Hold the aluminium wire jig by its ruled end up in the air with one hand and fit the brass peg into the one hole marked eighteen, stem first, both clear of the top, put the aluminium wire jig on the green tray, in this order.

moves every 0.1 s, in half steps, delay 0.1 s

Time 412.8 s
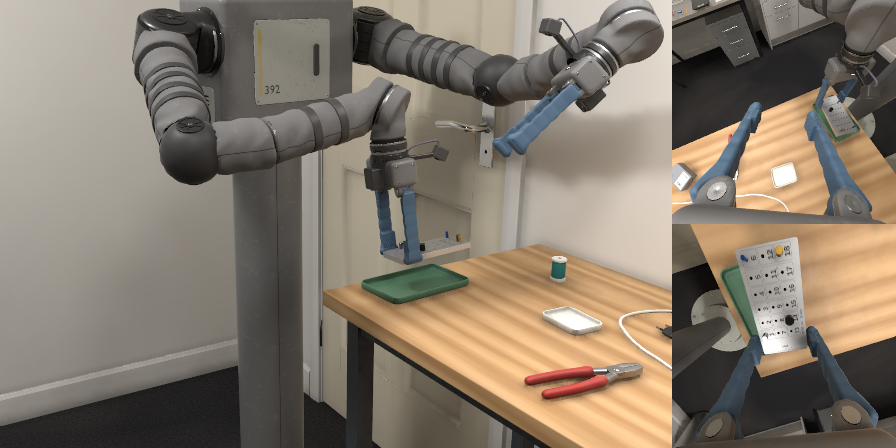C517 R528615586511599495545490411069e446562552 L565561557428566480494524597070e577545641

R497534516504476525500
R497536508503482517500
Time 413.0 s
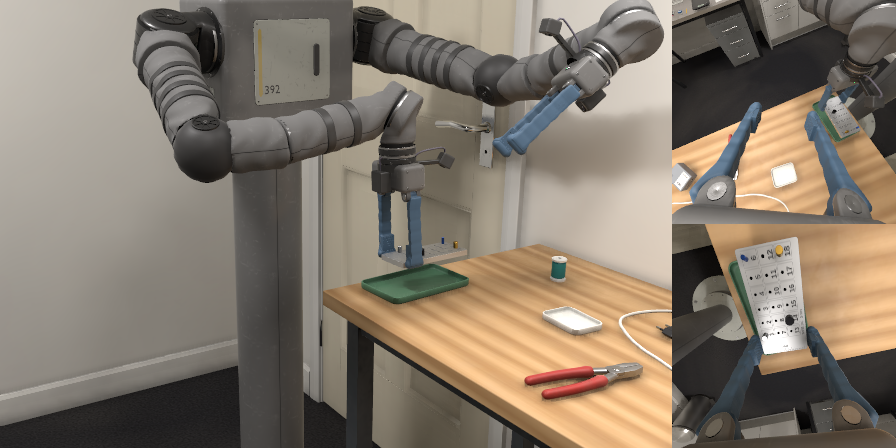C517 R528619589501600497553496416069e452562554 L565561557428566479494524597070e577545641

R499532504502490511500
R500520502
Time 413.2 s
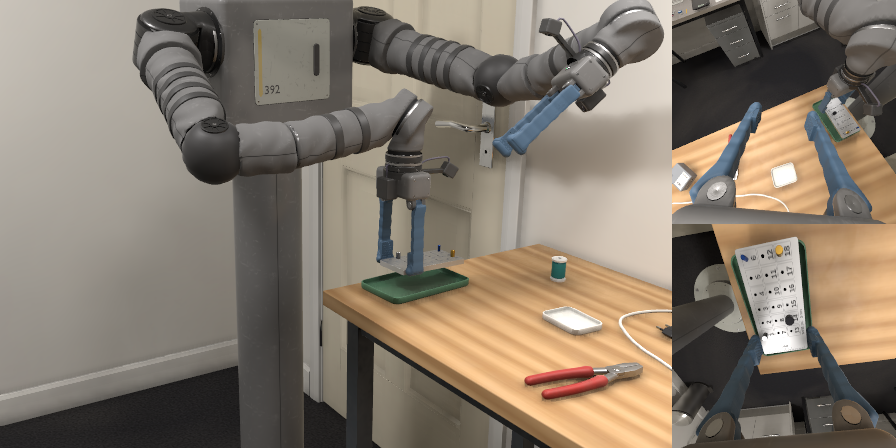C517 R528622589497600497557499418069e454563555 L565561557428566479494524597070e577545641

R500510500
R500502500
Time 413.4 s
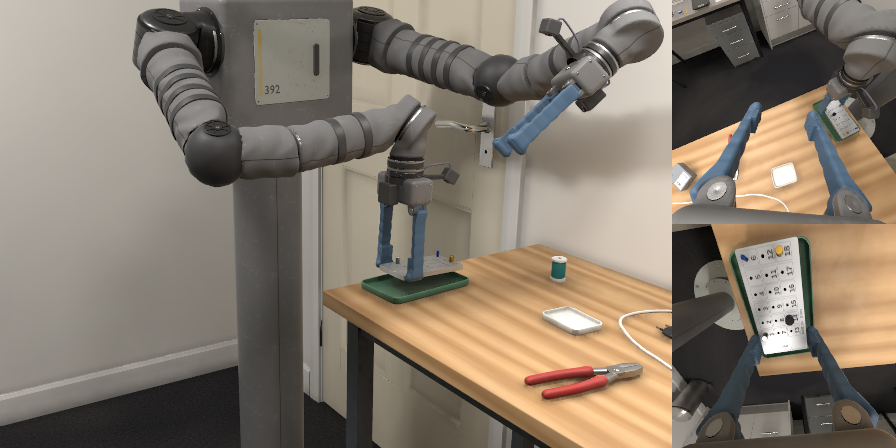C517 R528623589496600497557500418069e454564556 L565561557428566479494524597070e577545641

hold
hold
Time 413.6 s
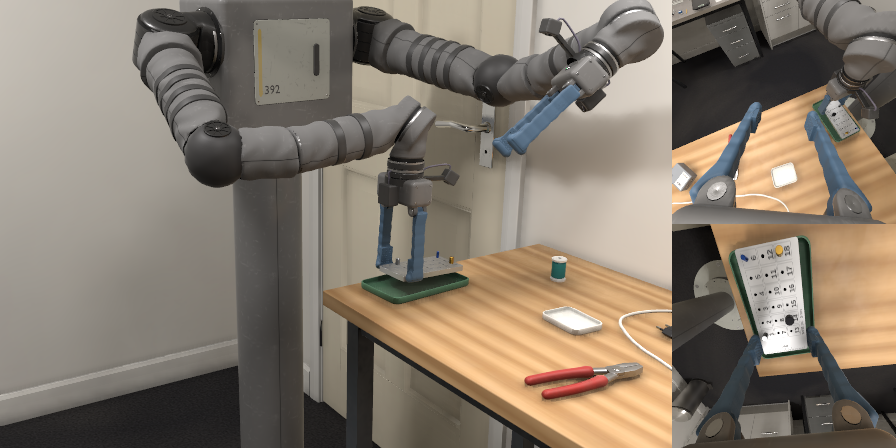C517 R528623589496600497557500418069e454564556 L565561557428566479494524597070e577545641

R498506498
R498516498
R499522496
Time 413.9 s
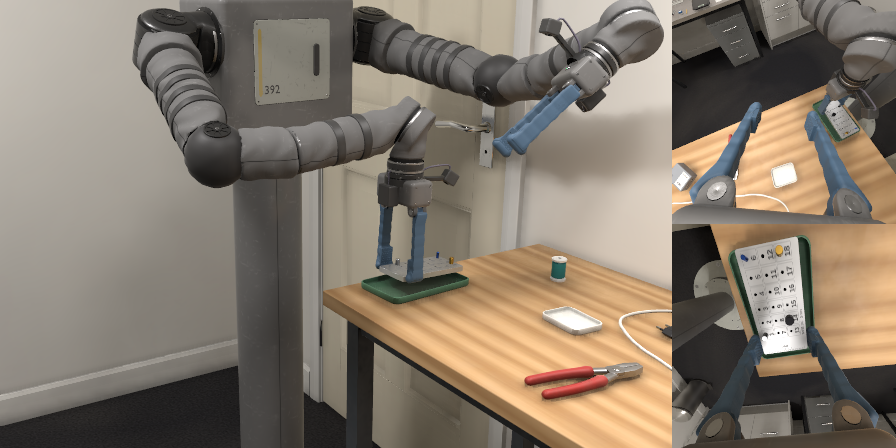C517 R527624589496600497557500418069e454565556 L565561557428566479494524597070e577545641

R498524498500498498500
R500520498
